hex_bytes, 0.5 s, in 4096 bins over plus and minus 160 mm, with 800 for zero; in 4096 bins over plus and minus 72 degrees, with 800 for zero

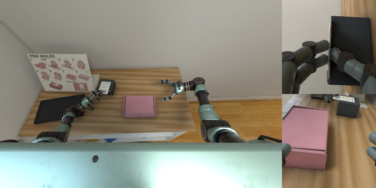R 144 631 393, -95 31 -1, -6 -16 99, 110, tips 0 -64 145, 12 63 146, -12 63 147. L -309 695 415, 70 0 72, 0 100 0, 0, tips 0 8 143, 12 -7 146, -12 -7 146. Base. Head 0 60. Camera 770, 0 86 50, 100 0 0

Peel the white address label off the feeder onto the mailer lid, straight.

80080080080080080020680080080080080080080080080080168179E7EA7FF7FFF338008528368007B3819800792823800800800800800
